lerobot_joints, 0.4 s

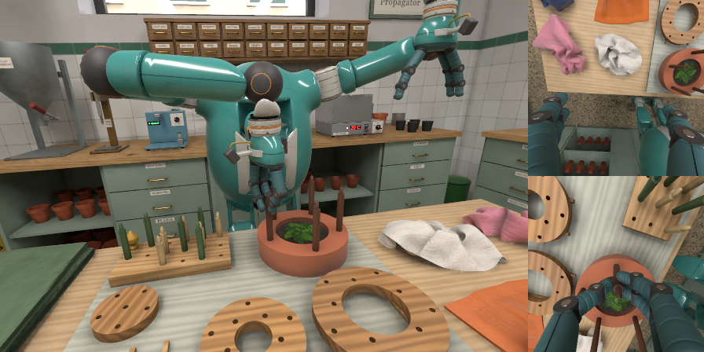R joints 96 45 -79 100 -84 83 55, 433 -61 949, -4 2 -100, -94 -35 3, 5, tips 0 -12 146, 12 9 147, -12 10 147. L joints 99 92 -60 110 -66 106 -45, 370 337 1157, 0 0 -100, 0 -100 0, 126, tips 0 75 145, 12 -74 147, -12 -74 147. Torso joints 480. Base. Camera 900 -151 1160, -94 17 -30, 19 98 -4
{"right_j1.pos": 95.7, "right_j2.pos": 44.6, "right_j3.pos": -79.3, "right_j4.pos": 100.0, "right_j5.pos": -84.1, "right_j6.pos": 82.7, "right_j7.pos": 54.6, "right_grip.pos": 4, "right_thumb_x.pos": 0.0, "right_thumb_y.pos": -12.2, "right_thumb_z.pos": 145.8, "right_index_x.pos": 11.5, "right_index_y.pos": 8.8, "right_index_z.pos": 147.3, "right_middle_x.pos": -11.5, "right_middle_y.pos": 10.3, "right_middle_z.pos": 147.4, "left_j1.pos": 98.6, "left_j2.pos": 92.4, "left_j3.pos": -60.1, "left_j4.pos": 110.2, "left_j5.pos": -65.6, "left_j6.pos": 106.4, "left_j7.pos": -44.5, "left_grip.pos": 100, "left_thumb_x.pos": 0.0, "left_thumb_y.pos": 75.1, "left_thumb_z.pos": 145.4, "left_index_x.pos": 11.5, "left_index_y.pos": -74.0, "left_index_z.pos": 146.6, "left_middle_x.pos": -11.5, "left_middle_y.pos": -74.0, "left_middle_z.pos": 146.6, "t1.pos": 479.7, "forward.pos": 0.0, "left.pos": 0.0, "turn_left.pos": 0.0}

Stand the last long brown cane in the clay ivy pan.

{"right_j1.pos": 97.8, "right_j2.pos": 43.1, "right_j3.pos": -78.0, "right_j4.pos": 95.7, "right_j5.pos": -82.0, "right_j6.pos": 85.3, "right_j7.pos": 49.9, "right_grip.pos": 20, "right_thumb_x.pos": 0.0, "right_thumb_y.pos": -24.8, "right_thumb_z.pos": 145.8, "right_index_x.pos": 11.5, "right_index_y.pos": 24.3, "right_index_z.pos": 147.2, "right_middle_x.pos": -11.5, "right_middle_y.pos": 23.9, "right_middle_z.pos": 147.3, "left_j1.pos": 98.5, "left_j2.pos": 92.4, "left_j3.pos": -60.1, "left_j4.pos": 110.1, "left_j5.pos": -65.7, "left_j6.pos": 106.3, "left_j7.pos": -44.6, "left_grip.pos": 100, "left_thumb_x.pos": 0.0, "left_thumb_y.pos": 75.1, "left_thumb_z.pos": 145.4, "left_index_x.pos": 11.5, "left_index_y.pos": -74.0, "left_index_z.pos": 146.6, "left_middle_x.pos": -11.5, "left_middle_y.pos": -74.0, "left_middle_z.pos": 146.6, "t1.pos": 479.7, "forward.pos": -0.1, "left.pos": 0.0, "turn_left.pos": 0.0}
